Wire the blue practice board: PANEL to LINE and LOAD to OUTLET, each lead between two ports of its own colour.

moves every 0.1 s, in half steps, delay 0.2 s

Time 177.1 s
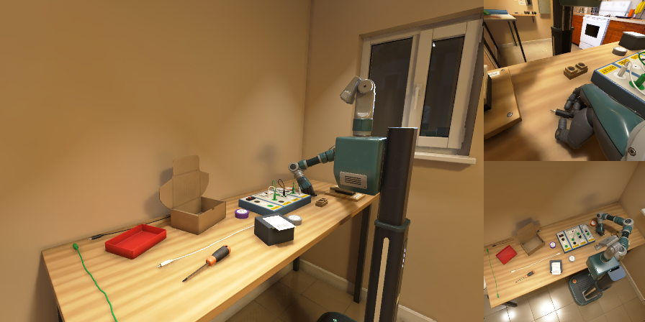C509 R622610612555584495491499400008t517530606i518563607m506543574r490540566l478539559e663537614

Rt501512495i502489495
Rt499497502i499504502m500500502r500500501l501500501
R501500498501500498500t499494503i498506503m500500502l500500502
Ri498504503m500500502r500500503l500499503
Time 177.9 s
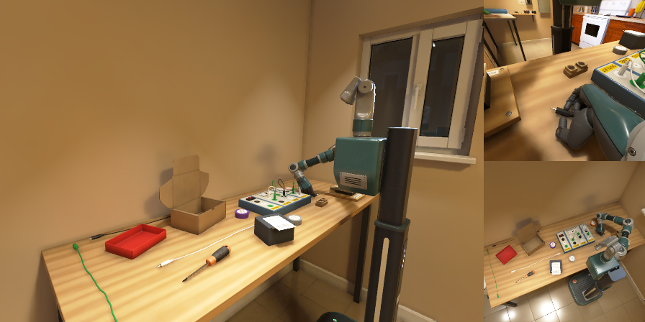C509 R622610612554584495491500400002t518534605i518559607m506543573r490540566l479539559e662537614

R501496498t502516492i503486492m500500497r500500497l501501498
R501490498m500500497l500500498
R500474497t502513493i503487493m500500497r500500497l500500498
R500458497t501508495i502491495m500500497l500500498
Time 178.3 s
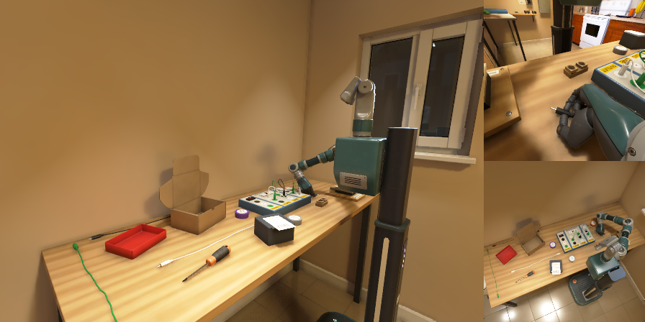C509 R622610612555584495491500400000t518537605i518558607m506543569r490540562l479540556e663537614

R500460497t500504497i501494497m500500497r500501497l500501498
Rm500500497l500501498
Rt501506497m500501498r500501498l500501498
Rt501508497i501493497r500501498
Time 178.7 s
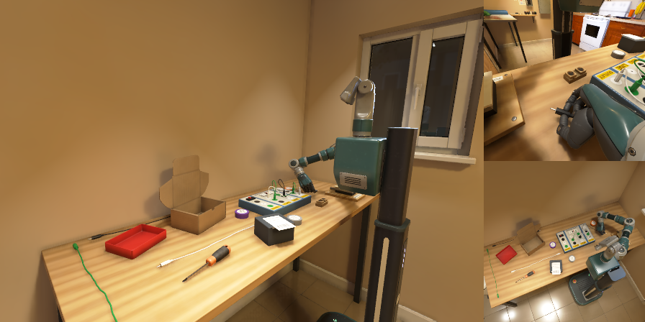C509 R622604612555584495491500400000t518535605i518558607m506543565r490541559l479540553e664534614

hold
hold
Rm500501499r499501499l500501499
R499498494
hold
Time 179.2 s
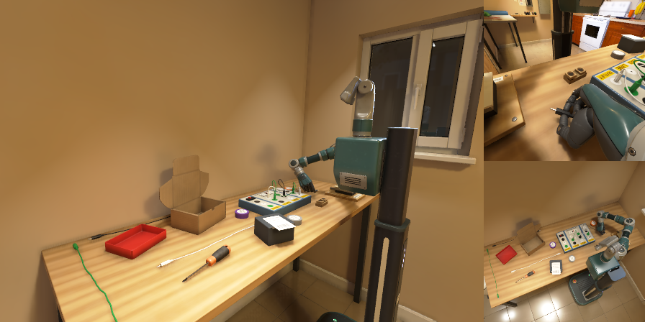C509 R622604612555584495491500400000t518536606i518558607m506544563r490542556l478541551e665534614

hold
hold
R501474488
R498446479
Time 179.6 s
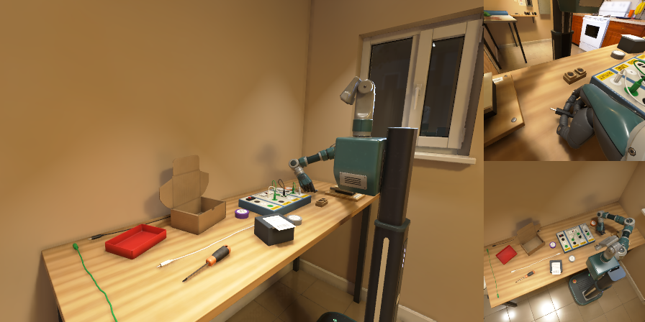C509 R622604612555584495491500400001t518536606i518558607m506545562r490542556l478542551e665534614

R495418464502500504500e526466499
R492406454501500508500e535460496
R486400445501500518500e541464496
R481402443501500526500t501510495i502491495r500501500e542468491
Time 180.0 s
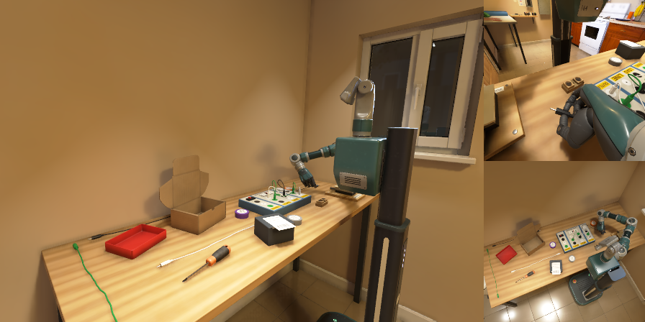C509 R621592607553584496491501400001t518536606i518558607m506545562r490542556l478542551e668531614

R475406441503500532500t501511494i502489494e540468490
R467408440504502535500t502513493i503487493
R459414439504506538500t502515492i503486492
R450422437504508538500t502516490i503485491
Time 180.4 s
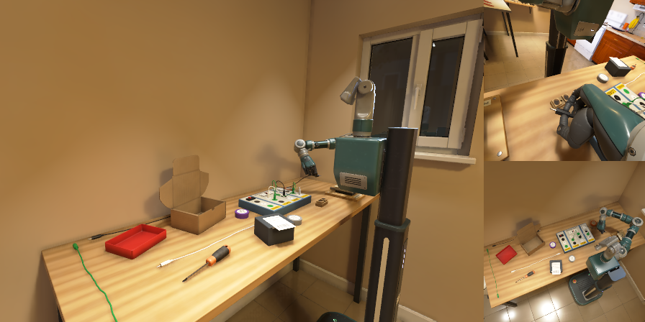C509 R616573596536593498491501400000t518536606i518558607m506545562r490543556l478542551e676523613

R441432438502512537500t502517489i503484490
R433440439504514535500t502517490
R423450442506516535500e492478501
R416458442506518535500
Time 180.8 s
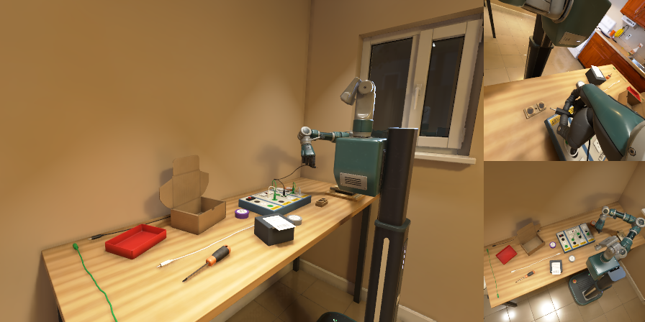C509 R605558584511599499485500401000t518536605i519557607m506545562r490543556l478542551e680519611

R409470444506518535500
R407478447509518534500
R403486449509516534500e458484506
R400490450510516533500
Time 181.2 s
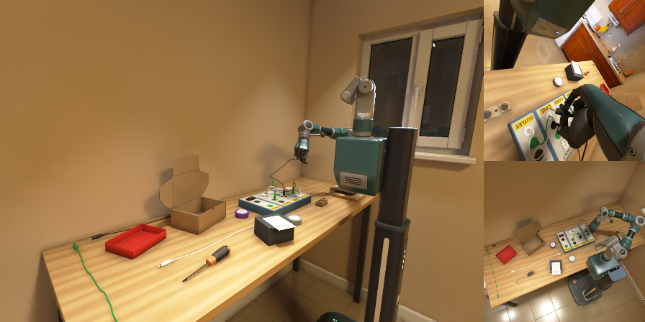C509 R587551573488599504473500404000t517536606i520557607m506545562r490543556l478542551e675515612

R399498451512516534500
R396504455513518532500
R397510457515518534500e433478499
R398514459515518534500e426476495
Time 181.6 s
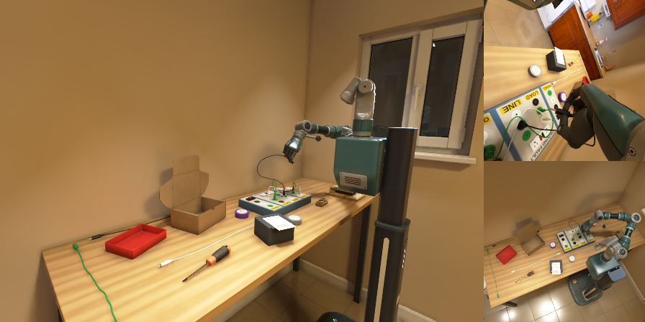C509 R567549564468594514462500407000t517536606i520557607m506545562r490543556l478542551e665511613

R404520461518516533500e426478492
R410526463518518533500
R420530467519518532500
R426536469520518530500
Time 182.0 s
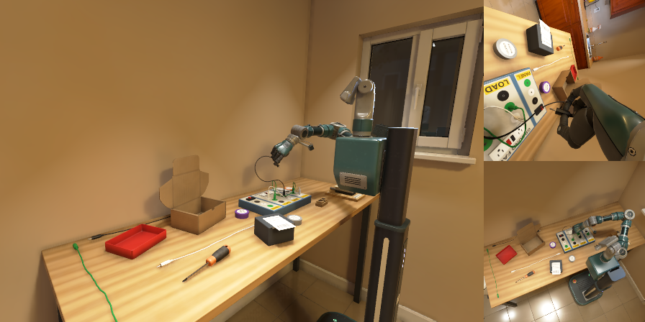C509 R546552557451583528451501413000t517536606i520557607m506545562r490543556l478542551e649507612

R430546473520520527500
R434556475518524526500
R444576478512530517500t504517490i502484490
R456592482507532508500
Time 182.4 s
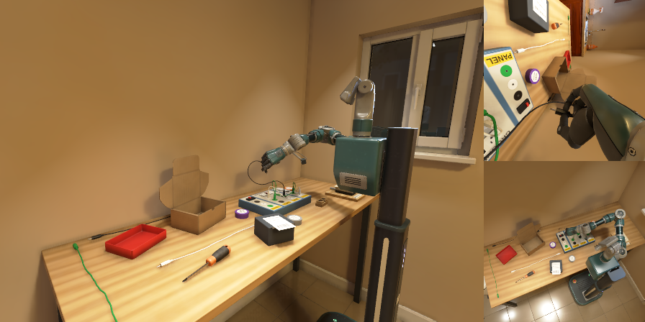C509 R531559552441568544440501420000t517536606i520557607m506545562r490543556l478542551e632512610

R476600489503524502500
R491594496502512501500e480572487
R503578500502504501500t502515491i502486492e496556492
R503560500t502511494i502490494r500500499e501540496
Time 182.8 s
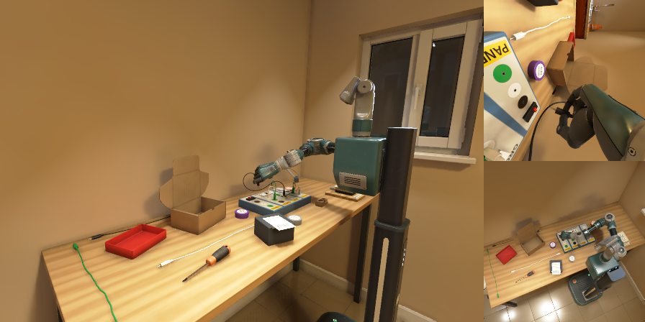C509 R524576550447563557427501431000t519536606i519557607m506545562r490543556l478542551e617530605

R502534497t501507497i500493497
R500512497
Ri500493496
R500500497t501508496
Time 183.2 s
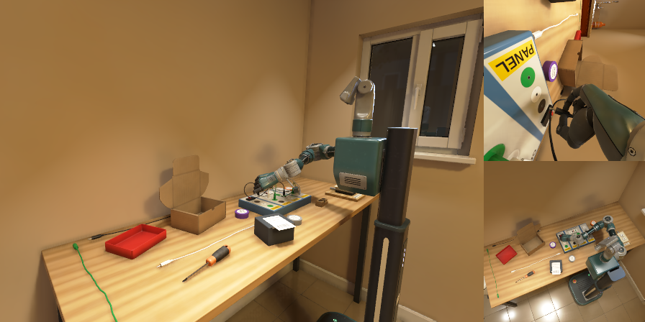C509 R524586550447562558427500432001t519536606i519558608m506545562r490543555l478542550e616538604

hold
hold
R500498497500510500500
R500498497500522500500
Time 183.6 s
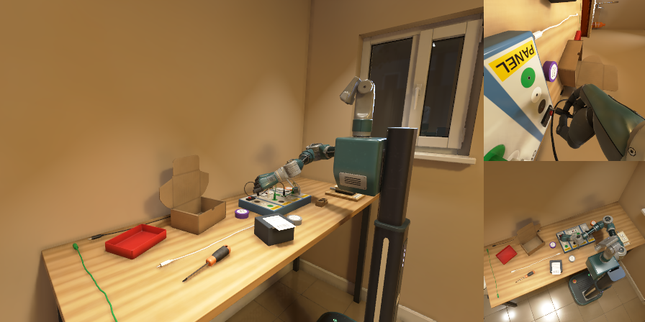C509 R524586550447562558427500432001t519536606i519558607m506545562r490543555l478542550e616539604

R501500496500532500500
R501500496500536500500
R501500496500540500500
R500498497502542501500
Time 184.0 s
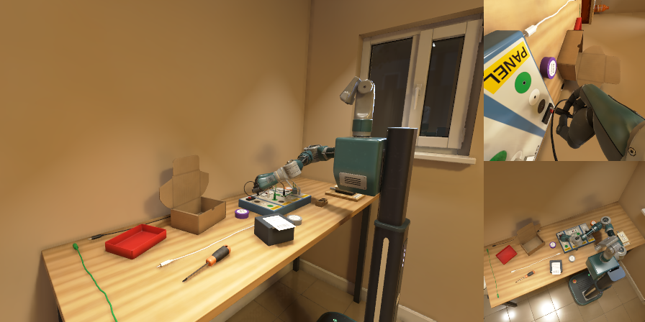C509 R525586550456562565417500444001t519536606i519558607m506545562r490543555l478542550e612541601

R501500496503542500500t501509496i501492496e451514458
R500500497501540498500t501508496i501493496
R501500496500538500500
R501500496500534500500
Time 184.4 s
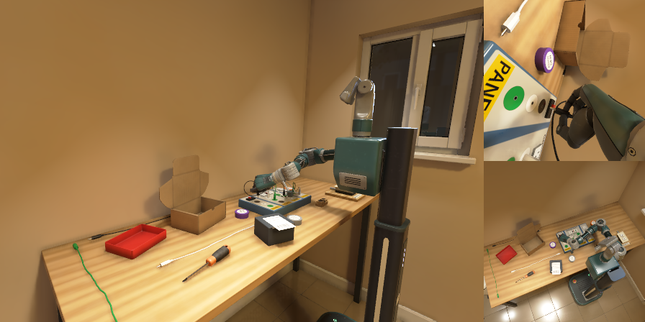C509 R526586550476562575405500470001t519536606i518558607m506545562r490543555l478542550e603545594

R501500496502528501500
R500500497500522500500
R501500498
R501498498501504498500
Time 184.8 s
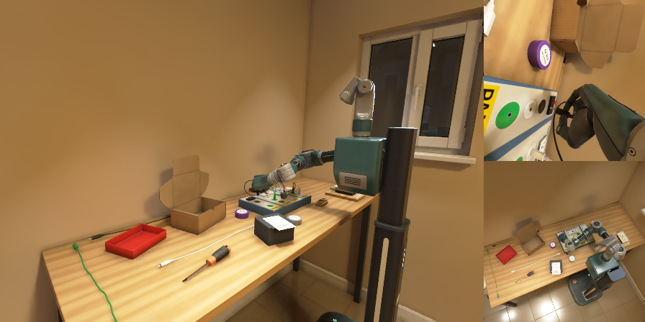C509 R526586550493562578400500492001t519536606i518558607m506545562r490543555l478542550e597548586

hold
hold
hold
R500504497513500502500
R498510499525500504500e488506483
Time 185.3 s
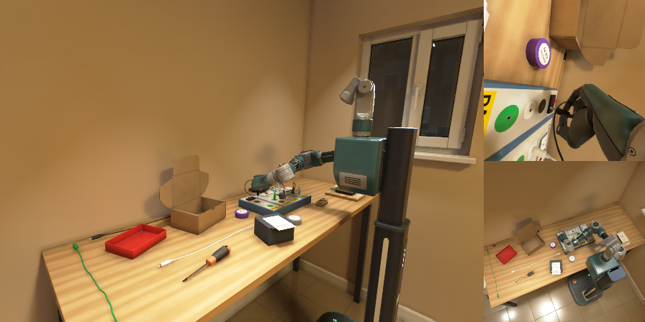C509 R526586550497562579400501495001t519536606i518558607m506545562r490543555l478542550e595549585

R500514497532500504500e488520476
R501514498530500503500e494532478
R501514498522500504500e497532480
R501516498513500502500e503528490
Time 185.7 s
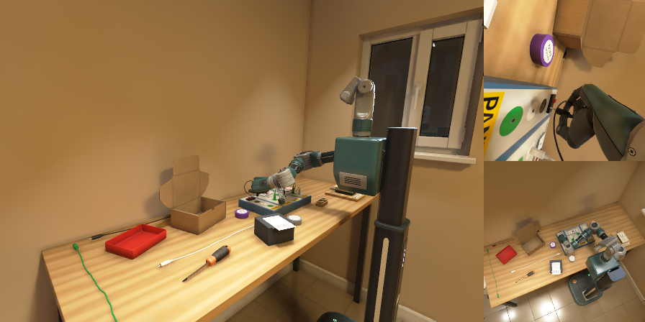C509 R526587551495550586400499495001t519536606i518558607m506545562r490543555l478542550e593550582

R501514498e506524495
R501514498e510524497
R501512498e511524498
R501512498e510524497
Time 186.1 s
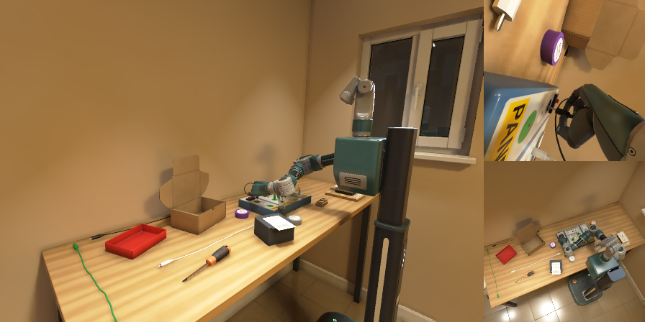C509 R526590551494540591400498495001t519536606i518558607m506545562r490543555l478542550e593556579

R501510498
Ri502492496
Rt501510495i502490495
Rt501512494i502488494
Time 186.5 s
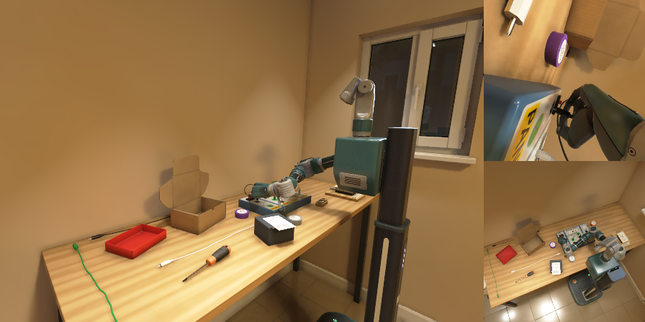C509 R526592550494541591400498495001t518536606i518558607m506545562r490543555l478542550e595560578

Rt501514492i502487492
R503500500t502516491i503486491
R504502498498500499500t504523485i505479485r500500501
R505506496496500499500t503524484i504477483e510516500
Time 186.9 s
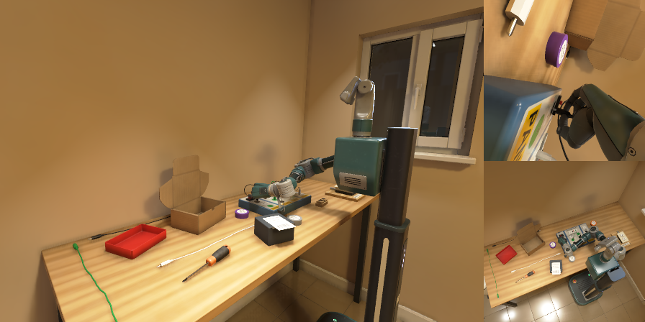C509 R526592550494541591400498495000t518536606i519558607m506545562r490543555l478542550e595560578

R506512495493500500500t504524483e514526498
R505516494i506477482e515530496
R505518494496500499500i506476482e514528495
R505522494497500498500e515528494
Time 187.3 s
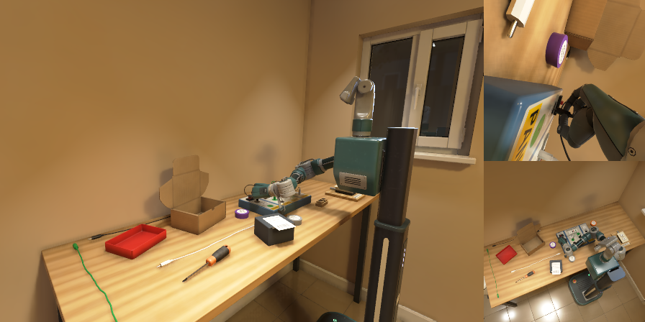C509 R526593550494543590400498495000t518537605i518558608m506545562r490543556l478542550e596563578

R505520494e511522496
R505516494
hold
hold
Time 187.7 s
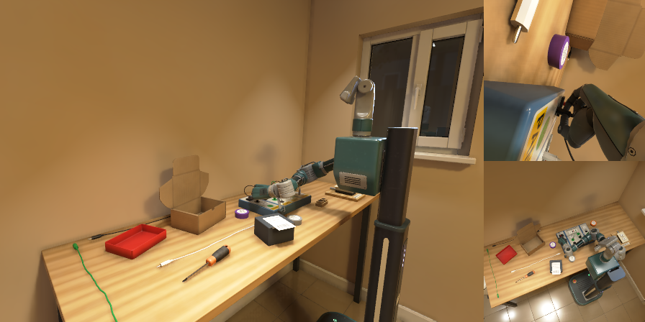C509 R526594550495545589400497495000t517538605i518559608m506545562r490543556l478542550e598567577

R502506497
R501500498
R500494500
R501492498
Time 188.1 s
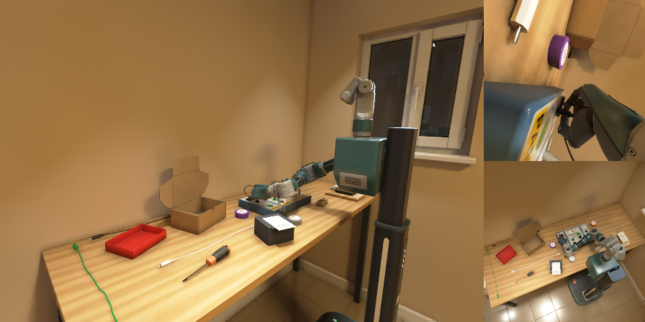C509 R526594550495545589400498495000t517538605i518558608m506545562r490543556l478542550e598567577

R501496498
Rt502522484i505478484r500500499
Rt503524482i506476482
hold
hold
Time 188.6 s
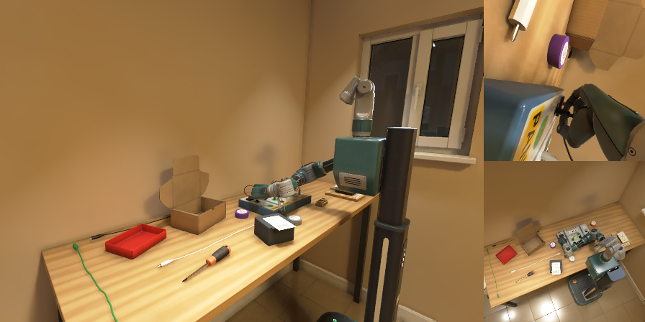C509 R526594550495545589400499495000t518537606i518558608m506545562r490543556l478542550e598567577

Rt501513492i503486492
Rt499500500i500499500
Rt500499500i500501500
R503500500t500498500i500501500
Rt500498499i500501499
Rt500498500i500502499
R501500498t500497500i500503499
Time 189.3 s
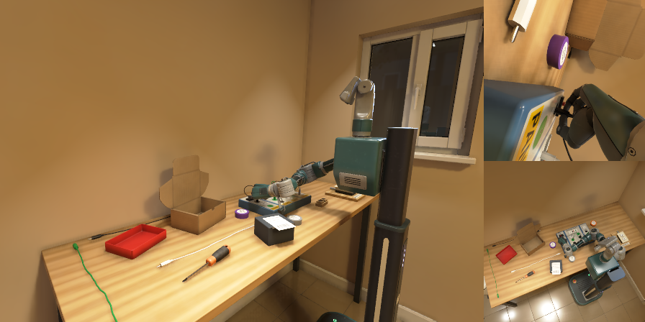C509 R526594550495545589400498495002t518535606i518560609m506545562r490543555l478542550e598567577

hold
R501488488t500494501i499505500m500499503r500498502l500499502e500508493
R500468473m500498507r500498506l500499503e497520478
R499456462500492500500t499496500m500498508r500500505l501498506e498526473
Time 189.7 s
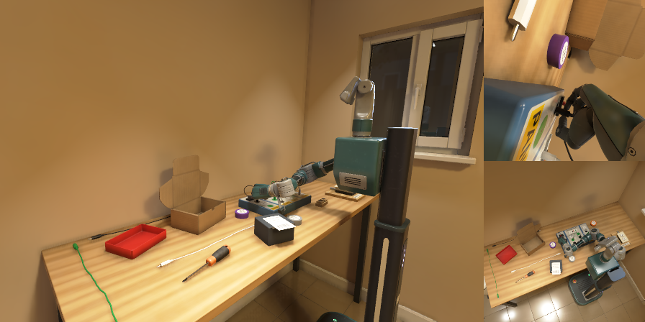C509 R526594550495545589400498495007t518532606i518563607m506545562r490543555l478542550e598567577

R494458461500482500500m500499507r500499503l501499503e501516488
R492468474500470500500m500500505r500500502e510498513
R492480487500464500500m500501503r500500502l500500502
R494488498501460498500r500500502
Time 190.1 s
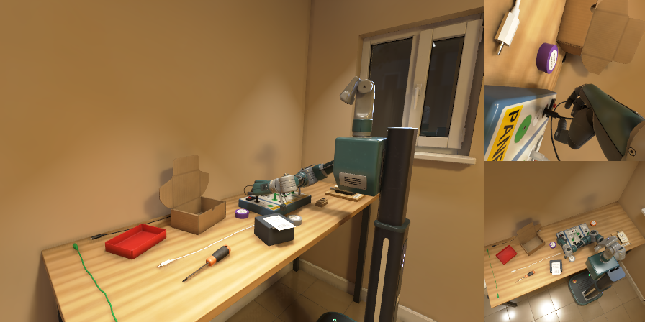C509 R525587544490545588401498489012t518527606i517567608m506543571r490541561l478540555e598571574

R494492501503460500500r500500502
R494490501502460501500r500500502l500500502
R496486499500460500500i500499500r500500502
R498480499500460500500
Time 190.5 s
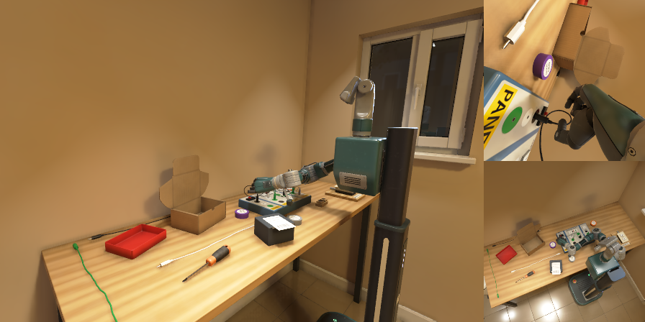C509 R523584542467545583407499464013t517527606i517567608m506544574r490541563l478540557e603568582

R498474499498460499500r500499501
R500474497497460498500r500499501l501499501e538454553
R500470497495460496500
R502468497495462494500m500500501
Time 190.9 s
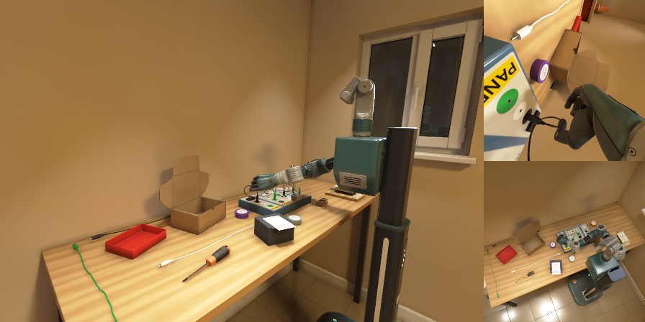C509 R521580542446545571420500439013t517527606i517566608m506544574r490541565l478540559e611563592

R504466495494462491500
R502466494494462491500
R502466494493462490500
R505458494491468486500
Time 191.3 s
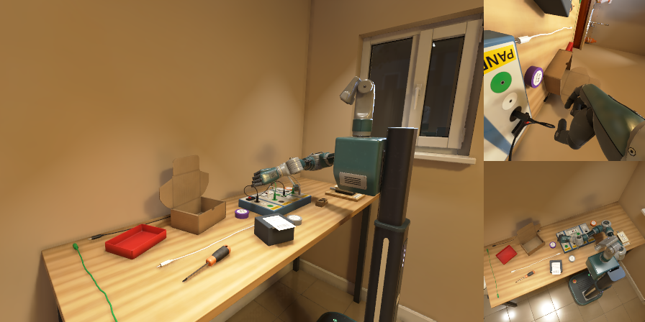C509 R521574541430551550442500418013t517527606i517566608m506544574r490540566l479539560e619548603

R507446490488478479500
R510446487488488476500
R507460488488494476500
R507480490492498481500
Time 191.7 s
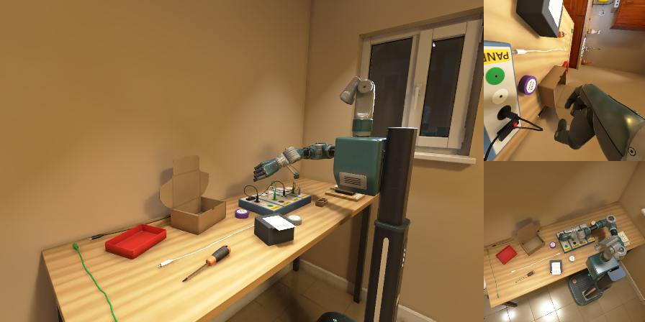C509 R522567540427560534458500409013t517527606i517566608m506544575r490540566l479539560e621535607

R504492495496500489500
hold
hold
hold
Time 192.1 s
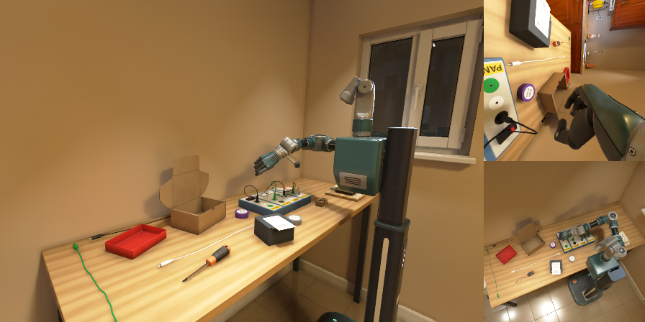C509 R524561538435570528460500408013t517527606i517566608m506544575r490540566l479539560e620524607

hold
hold
R500502497
hold
R500502497
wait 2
